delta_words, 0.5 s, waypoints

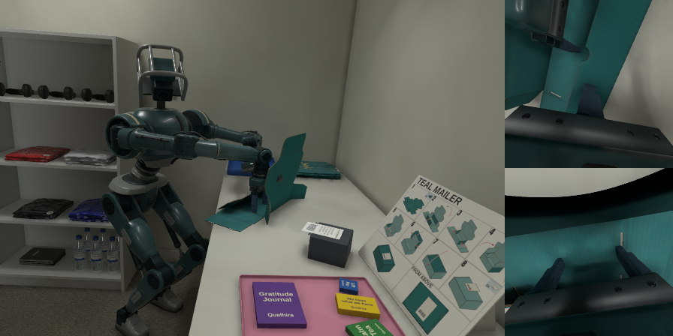R 63 487 1274, 2 100 -1, -42 0 -91, 95. L 57 454 1407, 23 92 -31, -86 34 38, 0. Base. Camera 502, 2 25 97, 100 -7 0

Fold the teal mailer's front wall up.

R left 3 down 18 tipnear 1 ccw 1 tipleft 1 open 1 L right 6 down 26 near 2 ccw 1 tipleft 1 open 1 B500500500
